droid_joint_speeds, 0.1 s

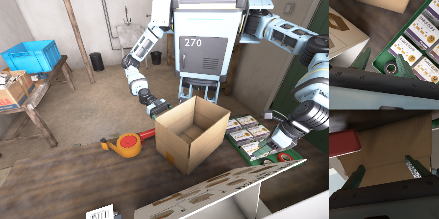R joints 34 41 -57 95 135 -16 84, 461 -81 91, 48 85 -21, -87 49 0, 100. L joints 89 42 -101 61 116 -65 -108, 550 306 102, -3 -39 -92, -89 43 -15, 64. Torso joints 504. Base. Camera 1029 84 586, -76 -26 -59, -31 95 -2

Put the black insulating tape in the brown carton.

[0.00, 0.00, 0.00, 0.00, 0.00, 0.00, 0.00, 0.09, 0.08, -0.06, -0.20, -0.23, -0.37, -0.16, 0.13, 0.42, 0.000, 0.000, 0.000, 0.00]
